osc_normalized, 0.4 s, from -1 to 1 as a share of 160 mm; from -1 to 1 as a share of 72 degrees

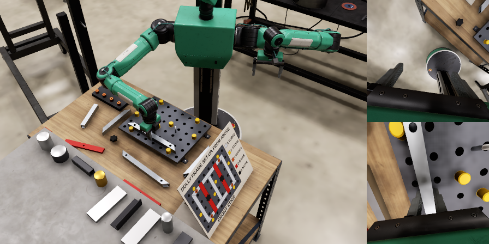R 619 -203 58, 0 0 -100, -89 46 0, 25. L 382 334 331, 0 0 -100, 0 -100 0, 110. Base. Camera 1726 176 1411, -67 -13 -74, -16 99 -3

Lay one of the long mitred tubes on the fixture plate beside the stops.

[-0.001, 0.002, -0.016, 0.001, 0.002, 0.006, 0.31, -0.002, 0.001, 0.001, 0.000, 0.000, 0.000, -1.00, 0.000, 0.000, 0.000]
